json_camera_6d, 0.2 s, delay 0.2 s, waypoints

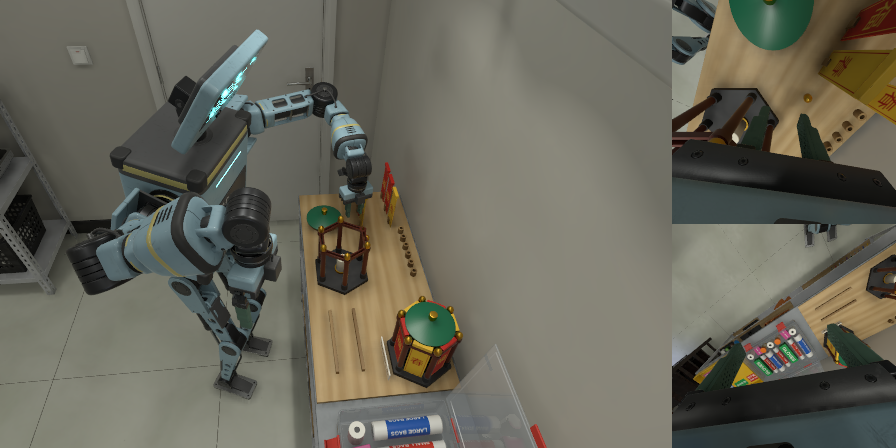R -146 134 809, -5 70 72, 25 -69 68, 110. L 65 -44 1575, -5 70 71, 91 -26 31, 38. Base. Camera 1273, 4 -70 -72
{"right": {"position": [-0.146, 0.134, 0.809], "rotation": [-0.968, -0.208, 0.138, 0.245, -0.688, 0.683], "gripper": 0.110}, "left": {"position": [0.065, -0.044, 1.575], "rotation": [-0.401, -0.668, 0.626, 0.915, -0.256, 0.313], "gripper": 0.038}, "base": [0.000, 0.000, 0.000]}

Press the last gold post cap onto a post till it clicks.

{"right": {"position": [-0.146, 0.134, 0.809], "rotation": [-0.969, -0.205, 0.139, 0.244, -0.689, 0.683], "gripper": 0.110}, "left": {"position": [0.123, 0.022, 1.661], "rotation": [-0.593, -0.596, 0.541, 0.804, -0.401, 0.439], "gripper": 0.038}, "base": [0.000, -0.001, 0.000]}
